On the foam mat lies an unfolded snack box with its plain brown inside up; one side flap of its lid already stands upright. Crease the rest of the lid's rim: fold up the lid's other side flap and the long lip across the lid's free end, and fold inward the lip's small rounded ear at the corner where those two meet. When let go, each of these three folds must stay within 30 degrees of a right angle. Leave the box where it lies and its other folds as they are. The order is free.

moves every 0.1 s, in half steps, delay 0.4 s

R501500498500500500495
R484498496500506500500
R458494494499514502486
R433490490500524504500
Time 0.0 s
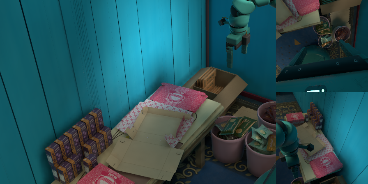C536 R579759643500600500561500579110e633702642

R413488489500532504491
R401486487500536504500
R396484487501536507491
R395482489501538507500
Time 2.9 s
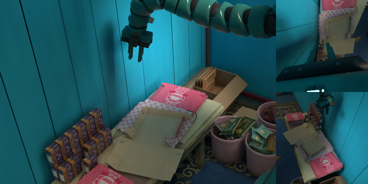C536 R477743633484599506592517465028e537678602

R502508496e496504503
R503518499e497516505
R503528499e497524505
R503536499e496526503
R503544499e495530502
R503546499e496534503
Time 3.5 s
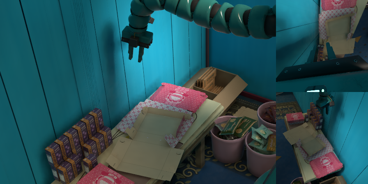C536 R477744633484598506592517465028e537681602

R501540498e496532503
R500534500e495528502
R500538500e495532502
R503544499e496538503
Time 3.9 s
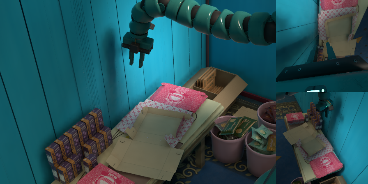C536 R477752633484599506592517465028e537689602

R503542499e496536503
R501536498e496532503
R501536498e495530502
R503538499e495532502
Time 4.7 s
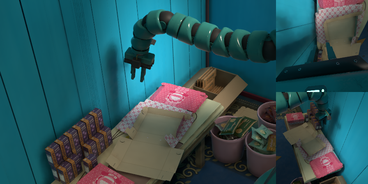C536 R477769633484599506592517465028e537706603

R500534500e496528503
R502536501e495528502
R501540498e496534503
R501536498e496532503
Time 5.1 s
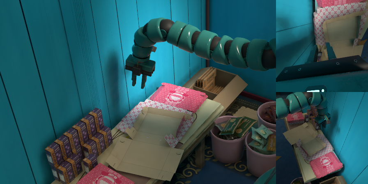C536 R477778633484599506592517465028e537714603

R503534499e497528501
R501534498e496528500
R501540498e495534502
R500538500e496534503
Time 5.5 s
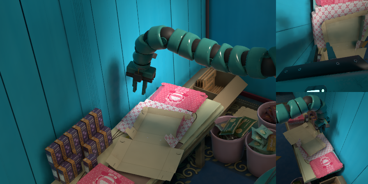C536 R477785633484599506592517465028e537721603

R502542501e496536503
R501544498e497538501
R501544498e497538501
R501542498e496538503
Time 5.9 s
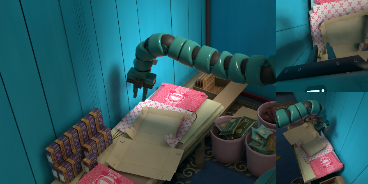C536 R477793633484599506592517465028e537729603

R503538499e497532501
R503530499e497528501
R501520498e495522502
R500510500
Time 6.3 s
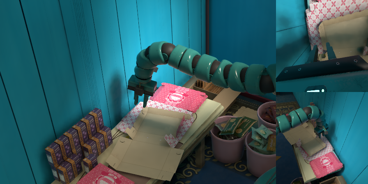C536 R477802633484599506592517465028e537739603

hold
hold
hold
hold
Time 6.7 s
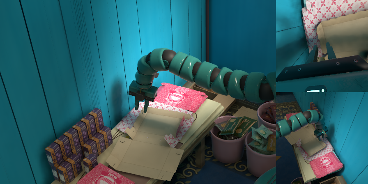C536 R477808633484598506592517465028e537744603

R496528503
R492552507
R492550507499500502500
R492536503
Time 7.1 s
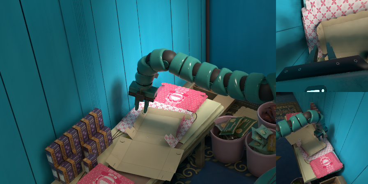C536 R477808633484599506592517465028e537744603

R494522504
R496514498
R500508500
hold
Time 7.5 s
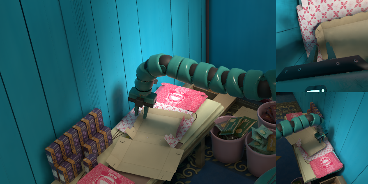C536 R476818634484599506592517465028e534745605

R500502500500500500481
hold
hold
hold
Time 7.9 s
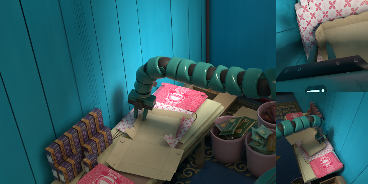C536 R475820634484598506592517465028e534746605

hold
hold
R504510497
R506506496503500504500
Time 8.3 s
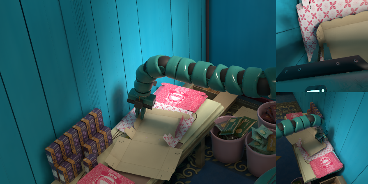C536 R475819635484598506592517465011e534745605

R509502496503500508500
R510502494503500511500
R509500496505500516500
R506498496508500520500e550538485
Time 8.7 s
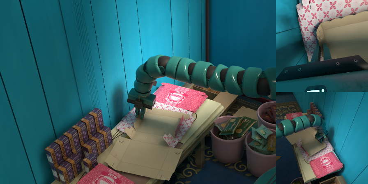C536 R475818634483598506592519465011e535746604

R503498499506500514500
hold
hold
R501500498
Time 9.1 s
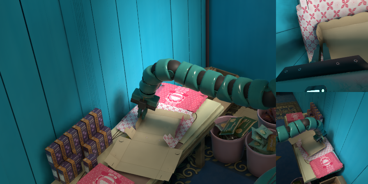C536 R477818634470595511589532466008e544755601

hold
hold
R502498501504500506500e513518509
R502494501507500513500e540542523
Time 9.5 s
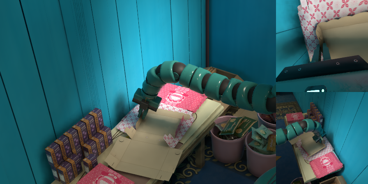C536 R477818634469595511588533466008e546756601

R504496502510500521500
R504498500510500525500
R504500497510500528500e568550539
R503500495511498531500e572560548
R505504494510498532500
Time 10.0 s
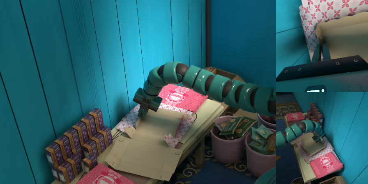C536 R477817634461591515585542468009e554763604

R505506494509498531500
R505504498509500527500
R502500496506498519500
R501500498503498513500
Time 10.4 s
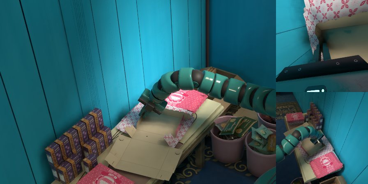C536 R478816634446581522576559472009e569774612

R500500500501500507500
Re496526498
hold
hold
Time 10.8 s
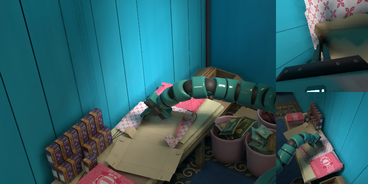C536 R478816633433570526565572476009e577779615

R499500502
R500500500
hold
R501500498500500500513
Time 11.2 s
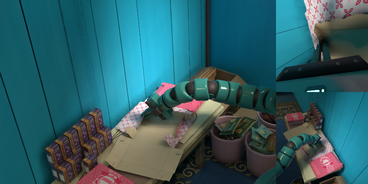C536 R479817633432568526564573476008e577783615

hold
hold
hold
hold
hold
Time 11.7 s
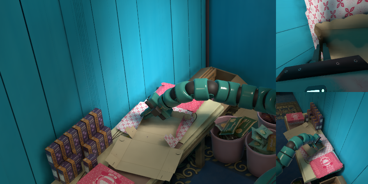C536 R479816633432568526564573476008e578783615

R503496499501500498503
R511480497498500490500
R522466493496496482500
R527464496501478471500
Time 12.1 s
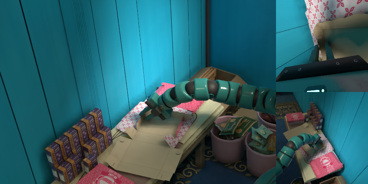C536 R479817633432568526564573476021e578783615

R530472502508460463500
R529486510516446465500
R525496513521434468503
R524502515523426469500
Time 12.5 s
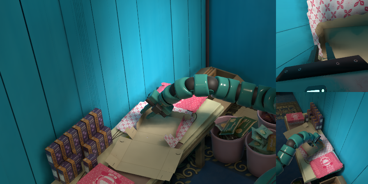C536 R482811632439576521574564480024e575776618

R527500518524424467504
R528500519525424468500
R526498520525424468500
R527502523524426470500
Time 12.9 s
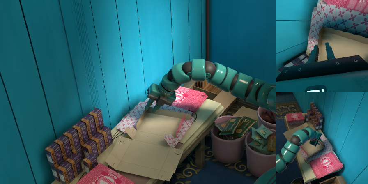C536 R487809635451587509586547519027e571769622

R524498519524432472500e456460475
R522500518520442474503e462460469
R518498514517454480500e466468469
R512498508510474489500e481480481
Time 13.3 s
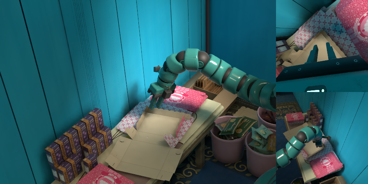C536 R493809639469595502568520571028e563763623

Re488492492
hold
hold
R502526501
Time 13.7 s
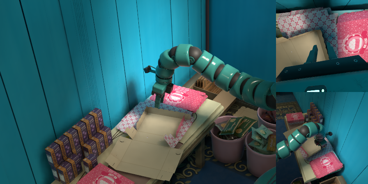C536 R497809643483598505537502593031e558757618

R502550501501502498497
R502550501
R501534498
R503520499
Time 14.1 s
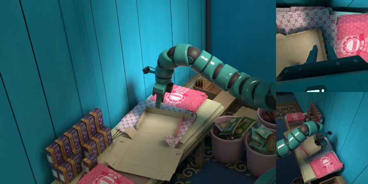C536 R497809643483598506535501594031e558758618

R499510497501500503477
R496502494
R498502490500500500500
R497504487
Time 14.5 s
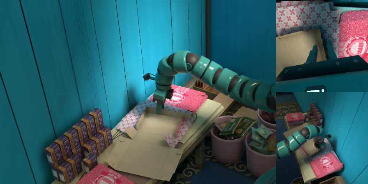C536 R498819643484599506536500593028e558762617

R497502485
R497500487500500500495
hold
hold
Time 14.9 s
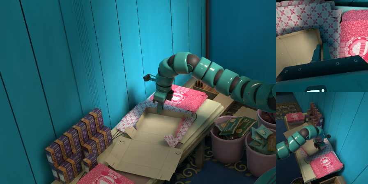C536 R497818642483598506536500593008e558763616

hold
hold
hold
hold
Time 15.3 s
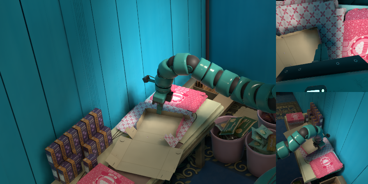C536 R496818640483598506536500593000e558763616

R500500500
hold
hold
hold
R501500498500500500522
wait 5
R500488500500500500508
R501464503
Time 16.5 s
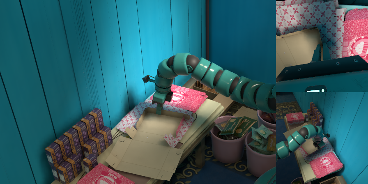C536 R496818640483598506536500593022e558763616

R509444500500500500515
R520432492
R528428485500500500515e521458511
R531430484e520448501
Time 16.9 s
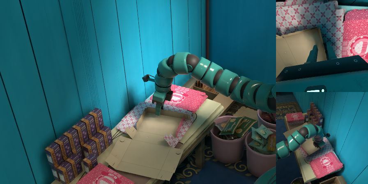C536 R496815640484598506536501593030e558761616

R522446489e511454492
R512474495e502474492
hold
hold
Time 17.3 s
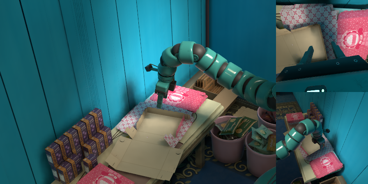C536 R501799638483598506536500593060e563752619

hold
R501500498
hold
hold
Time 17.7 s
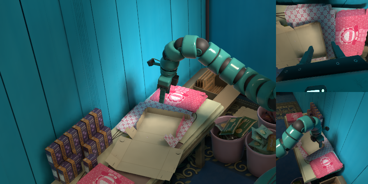C536 R503796638483598506536501593060e563749618

hold
hold
hold
hold
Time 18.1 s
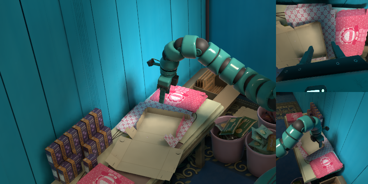C536 R503796637483598506536501593060e563749618

hold
hold
hold
hold
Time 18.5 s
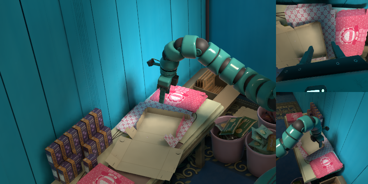C536 R503796637483598506536501593060e563749618

done
